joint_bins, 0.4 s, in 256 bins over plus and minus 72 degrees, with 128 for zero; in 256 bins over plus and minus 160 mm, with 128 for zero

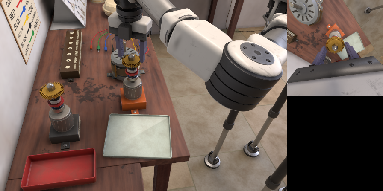R joints -38 96 78 119 79 97 48, 625 -158 203, 0 0 -100, -76 65 0, 60. Torso joints 559. Camera 785 413 609, -24 -68 -70, -95 32 1

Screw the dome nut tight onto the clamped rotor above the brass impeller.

128 131 124 126 123 131 128 138 128
